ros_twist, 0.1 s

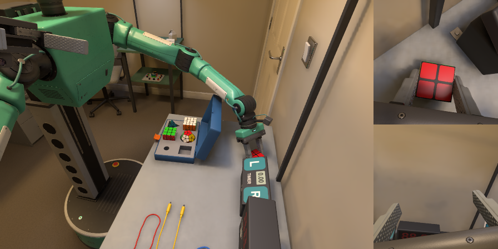R 439 -441 582, 100 -6 -7, -3 -93 36, 110. L 807 -32 45, 36 -39 -85, -73 -68 0, 49. Base. Camera 680 -664 660, -19 77 -61, 97 23 -1

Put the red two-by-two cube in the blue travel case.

right_twist: {linear: {x: 0.000, y: 0.000, z: 0.000}, angular: {x: 0.00, y: 0.00, z: 0.00}}
right_gripper: {position: 0.110}
left_twist: {linear: {x: -0.009, y: 0.003, z: 0.074}, angular: {x: 0.00, y: 0.00, z: 0.00}}
left_gripper: {position: 0.045}
cmd_vel: {linear: {x: 0.000, y: 0.000}, angular: {z: 0.00}}
